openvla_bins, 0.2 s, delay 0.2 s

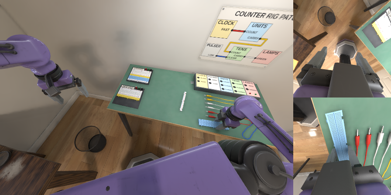R 414 155 598, 0 57 82, 18 -81 56, 37. L -322 -3 456, 0 57 82, 93 -30 21, 94. Camera 1419, 0 -57 -82

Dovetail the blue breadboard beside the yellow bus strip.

128 128 127 128 128 128 73 128 128 128 128 128 128 255
